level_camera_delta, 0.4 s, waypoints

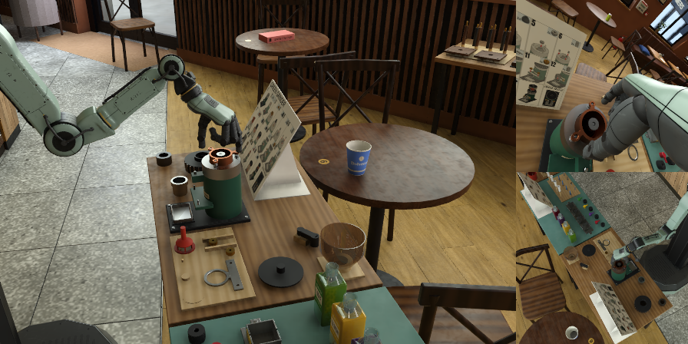R -117 644 1321, -1 100 1, 96 1 -27, 65, tips 19 0 149, 24 112 151, 7 56 115, -13 48 80. Base. Camera 1680, 0 49 87, 100 1 0

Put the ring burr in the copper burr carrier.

R500500500500500500550t500487498i507512498m501568534r500500499
